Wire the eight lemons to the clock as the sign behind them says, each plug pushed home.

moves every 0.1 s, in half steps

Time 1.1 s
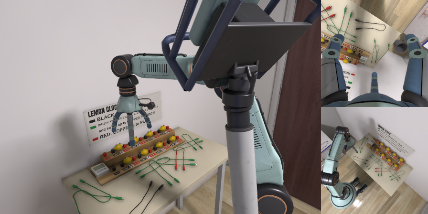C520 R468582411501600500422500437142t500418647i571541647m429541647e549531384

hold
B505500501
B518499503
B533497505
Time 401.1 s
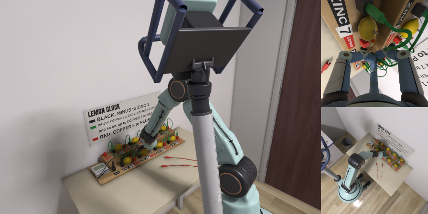C520 R475655509493566575484425564003t500494626i511503633m489504633e520545429

R500504502502504504500
R500510504507510511500
R501514506514514517500
R501516506514514520500
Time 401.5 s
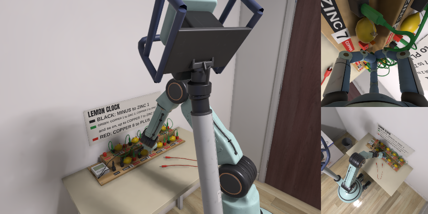C520 R475657510493560580496420560003t500494626i511502634m489504633e518547430

R498512504512512517500
R498506502507506509500
hold
hold
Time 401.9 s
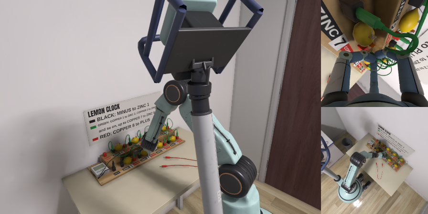C520 R475658511493556583503417556003t500494626i511502634m489504633e515549431

hold
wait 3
R502502504
R505504507
R505504509
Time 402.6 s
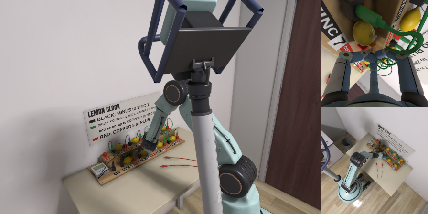C520 R475658511493556583503417556003t500494626i511502634m489504633e515549432

R505504507
R502508504
R500510502
hold
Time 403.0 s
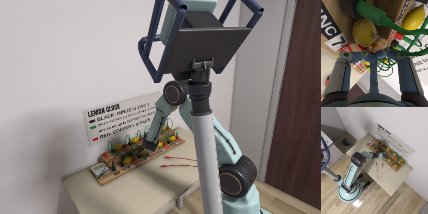C520 R476660512493556583503417556003t500495626i511503634m489504633e515550433

hold
hold
hold
hold
hold
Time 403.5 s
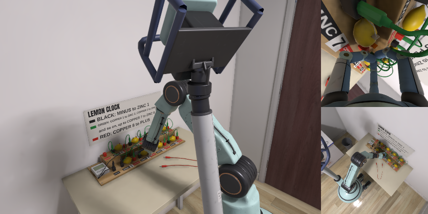C520 R476660512493556583503417556003t500495626i511503634m489504633e515550433

R500506496508500497500t500503501i482493486m517493487
R499510494514500496500t500505498i479491481m521491482
R497516494510500497500t500506499i478491481m521490482
R500524498t500505499
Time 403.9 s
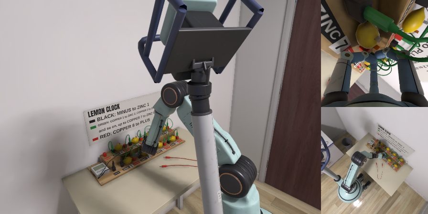C520 R476661512494551586502414551000t500498624i511503634m489504633e512552433

R502526498i478490480m522490481
R502530498i477489480m522489481
R502534500t500501502
R502534500
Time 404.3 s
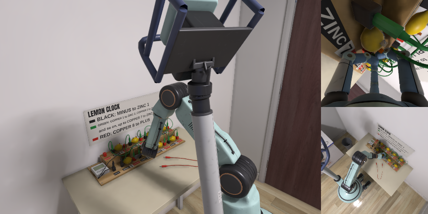C520 R476663511494549587502413550000t500502622i510504634m490506633e511554435

R502534502m522487481
Rt500499503
Ri476486480m523485481
hold
Ri478487482m521486482
R502520504t500493506i483490486m516489487
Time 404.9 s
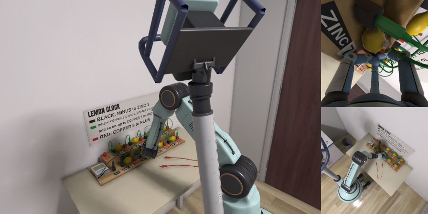C520 R476663511493550587502413550003t500504622i510506634m490508634e510555435

R502510504t500486508i497498494m502497495
R502500504t500475511i507504498m492503498
R500492504t500476510i509506499m490505499
R500494502t500476509i509507500m490506500
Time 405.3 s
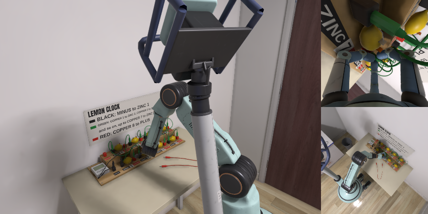C520 R476662511494551586502414551015t500488629i515508632m485508632e512553434

R500502502t500481506i505504501m495503501
Rt500484505i501501500
Rt500485506m501500500
Rt500485507m501500500
Rt500485508
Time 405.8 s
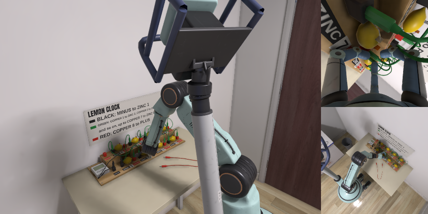C520 R476661512494551586502414551027t500480629i519511632m480511632e512552433

R499506494t500484508
R500496480t500484509
R502478466
R508460451t500492504
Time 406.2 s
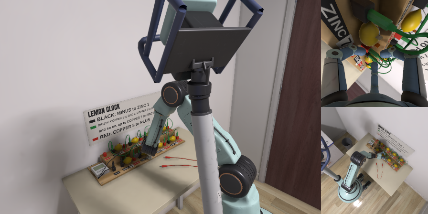C520 R476659508494551586501414551036t500467637i519511632m481511632e513550431

R516444444498506500500t500503499
R525442453490524501500t500511496
R533450468478542503500t500512495
R536458484469552508500
